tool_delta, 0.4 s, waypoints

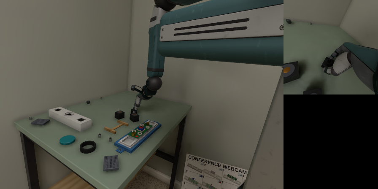R -18 314 791, -32 95 -1, -5 -1 100, 18, tips 16 24 124, 15 69 125, 6 44 66. Base. Camera 1133, 2 26 96, 100 -8 0

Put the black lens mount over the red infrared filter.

R502500501506480476485t500510498i502490498m500501497 B500500500
